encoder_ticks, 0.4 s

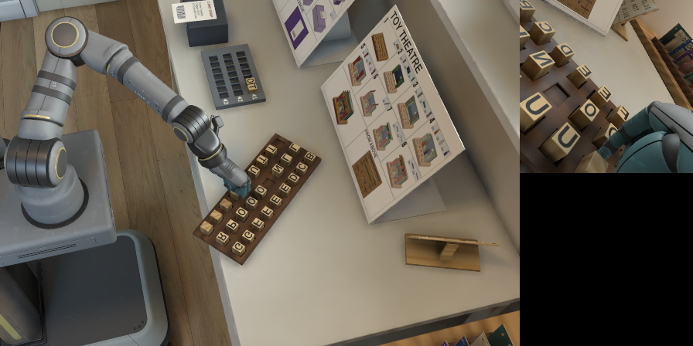R joints -70 66 -87 125 74 37 -5, 463 -78 31, 0 0 -100, 65 -76 0, 9, tips 13 24 104, 13 54 105, 6 37 60. Torso joints 404. Base. Camera 290 -796 1255, 16 52 -84, 97 -26 3
1250,2796,1053,3474,2888,2473,1997,9,13,24,104,13,54,105,6,37,60,404,0,0,2048

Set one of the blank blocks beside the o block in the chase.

1231,2790,1001,3463,2841,2512,2019,0,14,34,102,15,45,103,6,37,56,404,0,0,2048
